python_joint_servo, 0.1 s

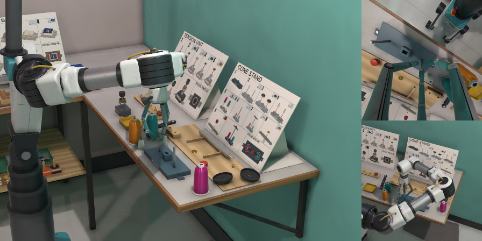R joints 115 40 -115 108 -80 74 149, 479 -107 83, 1 0 -100, -8 100 0, 18, tips 0 -15 200, 14 8 200, -13 7 199. Torso joints 271. Base. Camera -185 -1948 1037, 34 84 -41, 93 -38 0
arm.servo_j([2.011, 0.697, -2.006, 1.890, -1.400, 1.292, 2.603])
arm.gripper.move(0.018)
arm.move_thumb(0.000, -0.015, 0.200)
arm.move_index(0.014, 0.008, 0.200)
arm.move_middle(-0.013, 0.007, 0.199)
torso.move(0.271)
base.move(0.000, 0.000, 0.000)

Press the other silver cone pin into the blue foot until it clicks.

arm.servo_j([2.009, 0.697, -2.007, 1.891, -1.403, 1.289, 2.604])
arm.move_index(0.014, 0.008, 0.199)
arm.move_middle(-0.013, 0.007, 0.200)
